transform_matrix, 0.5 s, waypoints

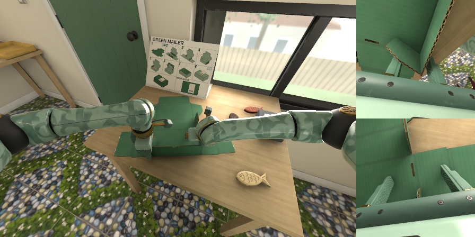R 552 -91 18, 55 3 -83, 6 -100 1, 99. L 470 116 31, 1 0 -100, -100 -7 -1, 45. Base. Head 0 46. Camera 183 0 506, 70 0 -72, 0 -100 0
right matrix: 0.831 0.061 0.553 0.552 0.055 -0.998 0.027 -0.091 0.554 0.008 -0.833 0.018; gripper: 0.099
left matrix: 0.074 -0.997 0.010 0.470 -0.997 -0.074 0.002 0.116 -0.002 -0.010 -1.000 0.031; gripper: 0.045
base: 0.000 0.000 0.000
head: 0.001 0.798

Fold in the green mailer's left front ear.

right matrix: 0.835 0.060 0.547 0.552 0.068 -0.998 0.004 -0.092 0.546 0.034 -0.837 0.010; gripper: 0.100
left matrix: 0.075 -0.997 0.007 0.463 -0.997 -0.075 -0.004 0.077 0.005 -0.007 -1.000 0.030; gripper: 0.010
head: 0.000 0.800
